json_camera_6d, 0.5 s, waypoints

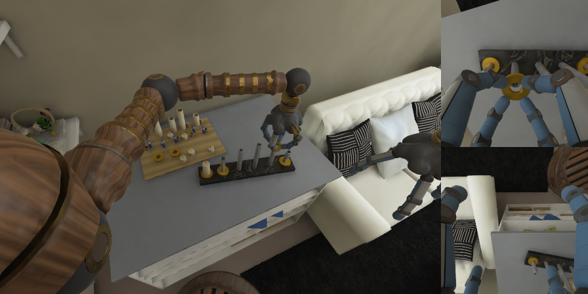R 519 102 597, 1 63 78, -93 -28 25, 195, tips 0 -110 179, 109 0 179, 0 109 179, -109 0 179. L 234 -19 828, 0 64 77, -57 63 -52, 35, tips 0 30 177, 29 1 177, 1 -25 175, -28 -1 177. Base. Head 22 50. Camera 805, 0 -64 -77
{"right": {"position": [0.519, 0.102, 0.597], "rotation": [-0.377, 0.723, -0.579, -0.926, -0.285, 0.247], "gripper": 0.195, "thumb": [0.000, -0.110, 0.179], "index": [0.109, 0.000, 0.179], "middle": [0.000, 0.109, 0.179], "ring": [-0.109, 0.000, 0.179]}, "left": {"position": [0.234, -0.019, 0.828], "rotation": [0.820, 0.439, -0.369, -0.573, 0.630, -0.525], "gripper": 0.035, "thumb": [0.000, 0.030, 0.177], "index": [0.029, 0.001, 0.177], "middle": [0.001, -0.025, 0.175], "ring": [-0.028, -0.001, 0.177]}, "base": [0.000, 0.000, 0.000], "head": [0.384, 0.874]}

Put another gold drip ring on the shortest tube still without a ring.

{"right": {"position": [0.520, 0.102, 0.597], "rotation": [-0.377, 0.723, -0.579, -0.926, -0.285, 0.247], "gripper": 0.195, "thumb": [0.000, -0.110, 0.179], "index": [0.109, 0.000, 0.179], "middle": [0.000, 0.109, 0.179], "ring": [-0.109, 0.000, 0.179]}, "left": {"position": [0.235, 0.022, 0.881], "rotation": [0.820, 0.439, -0.368, -0.573, 0.629, -0.525], "gripper": 0.020, "thumb": [0.000, 0.024, 0.173], "index": [0.019, 0.000, 0.172], "middle": [0.000, -0.017, 0.172], "ring": [-0.017, 0.000, 0.171]}, "base": [0.000, 0.000, 0.000], "head": [0.384, 0.874]}
